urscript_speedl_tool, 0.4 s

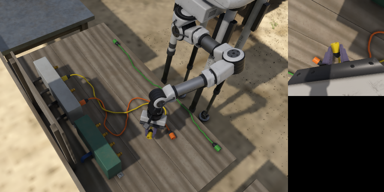R 96 1060 531, -7 97 -24, -97 -1 23, 22. Base. Camera 1133, 5 82 58, 100 -6 0

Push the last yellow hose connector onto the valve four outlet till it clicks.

speedl(in_tool([-0.058, 0.236, -0.015, -0.18, -0.01, 0.72]), a=5)
rq_move(255)
set_base([0.000, 0.000, 0.000])
